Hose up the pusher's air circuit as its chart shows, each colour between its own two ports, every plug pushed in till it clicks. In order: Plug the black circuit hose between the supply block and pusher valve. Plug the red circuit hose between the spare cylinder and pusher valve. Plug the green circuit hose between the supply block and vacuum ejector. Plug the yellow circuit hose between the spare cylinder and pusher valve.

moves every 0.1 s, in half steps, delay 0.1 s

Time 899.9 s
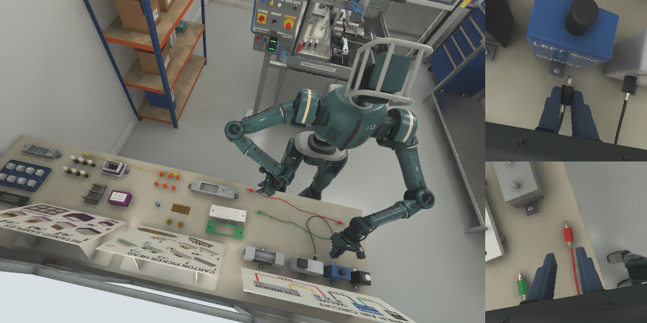C559 R545758365461591513532500595027e510695404 L631763286482590460402488518015e711702336

hold
hold
hold
L497500496
L493498493500502500500
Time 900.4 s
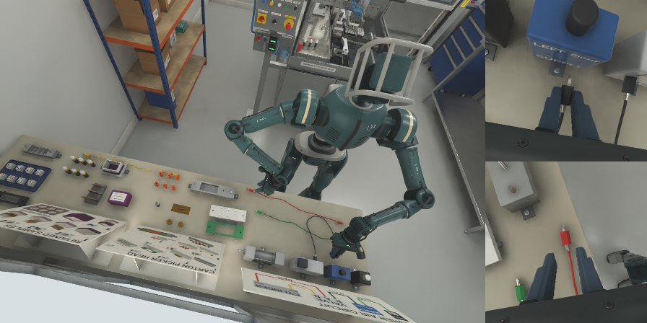C559 R545758365461591514532500595027e510695404 L631763286482590460402488518015e710702336

L492498491
L492498491498502500500
L492498491
L494500491
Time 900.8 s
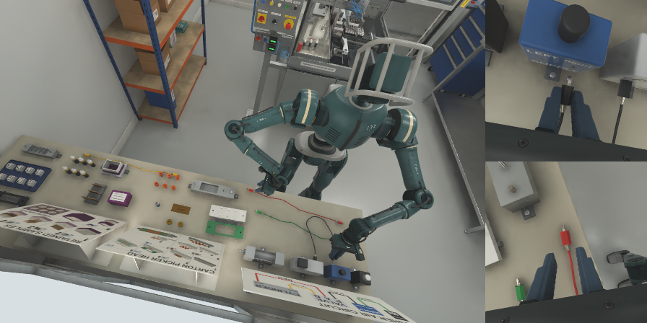C559 R545758365460591514532500595027e510695404 L629762284481590460403488520015e708702335

R500500500500502500500 L498500490
L498500490
R500500500500500500500 L498500488
L498500488
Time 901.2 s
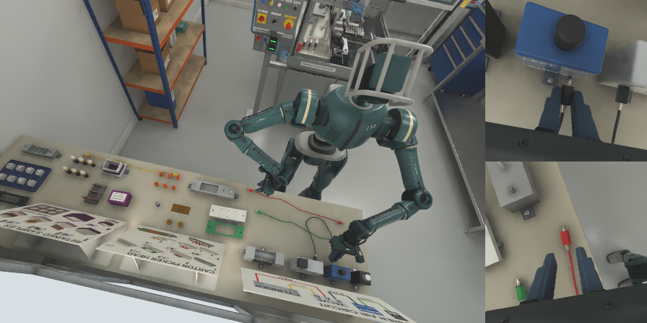C559 R545758365461591514533500595027e510695404 L629763282481590460403489520015e707702335

L498500488
L498500488
L497500486
L497500484
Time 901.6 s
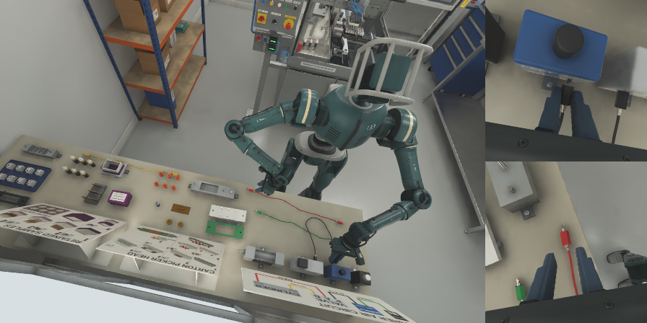C559 R546758365461591514532500595027e510695404 L628762280481590460403489520015e706702335

L495500483
L494500481
L496500476
L495500474
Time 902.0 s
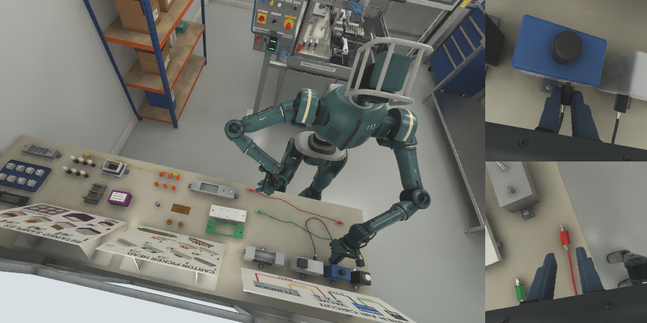C559 R546758365460591513532500595027e510695404 L628762279482590461403489520015e704702335

L493500475
L494500479
hold
L497500482
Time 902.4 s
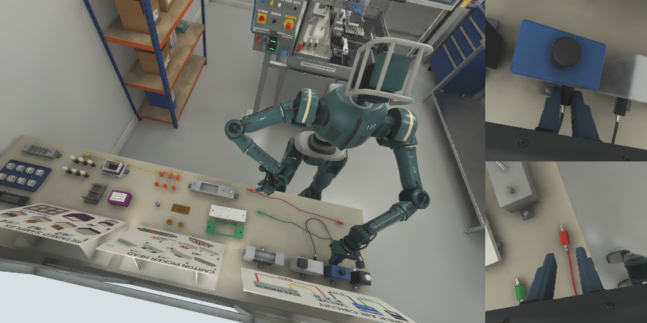C559 R546758365460591513532500595027e510695404 L628762278482591462403489520015e703702334

L498500488
L499500492
L497500496
L498500500
